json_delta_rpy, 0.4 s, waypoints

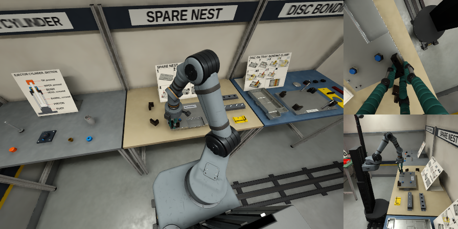R 461 5 76, 1 0 -100, -99 -14 -1, 24. Base. Head -17 52. Camera 14 149 785, 59 -18 -78, -29 -96 0

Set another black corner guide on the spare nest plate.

{"arm": {"position": {"x": -3.8, "y": -0.3, "z": -2.0}, "rotation": {"roll": -0.3, "pitch": 1.0, "yaw": -0.3}, "grip": 0.01}, "base": {"forward": -0.1, "left": -0.2, "turn_left": 0.0}}
